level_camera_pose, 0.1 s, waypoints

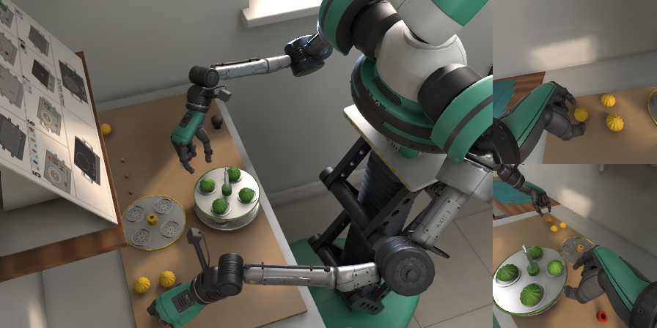R -117 1044 874, 28 91 -32, -75 0 -67, 24, tips 15 20 124, 15 74 126, 6 43 74, -10 40 66, -21 39 59. L -168 1082 508, -24 91 35, 83 0 56, 28, tips 15 -17 124, 15 -76 126, 7 -44 74, -10 -41 66, -22 -39 59. Base. Camera 1152, 0 77 64, 100 0 0
R471761469528591468425500433024t500500500i500500500m500500500r500500500l500500500 L458770377476591535583500556028t500500500i500500500m500500500r500500500l500500500 B500500500

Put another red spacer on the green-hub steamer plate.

R467764476530591471431500428020t500503500i500497500 L458771377477591535583500555028t499500500l501500499
